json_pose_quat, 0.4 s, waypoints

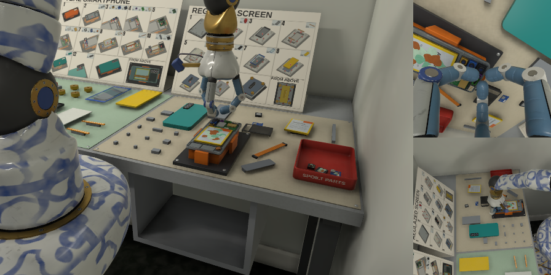R 470 -77 55, 0 -1 -100, 99 17 0, 11, tips 0 -14 133, 12 7 133, -11 7 133. Base. Camera -152 -419 324, 78 46 -42, 52 -85 3
{"arm": {"position": [0.470, -0.077, 0.055], "rotation": [0.004, 0.646, 0.764, -0.001], "gripper": 0.011, "thumb": [0.000, -0.014, 0.133], "index": [0.012, 0.007, 0.133], "middle": [-0.011, 0.007, 0.133]}, "base": [0.000, 0.000, 0.000]}

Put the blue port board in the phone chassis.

{"arm": {"position": [0.486, -0.084, 0.053], "rotation": [0.003, 0.778, 0.628, -0.002], "gripper": 0.012, "middle": [-0.012, 0.007, 0.133]}}
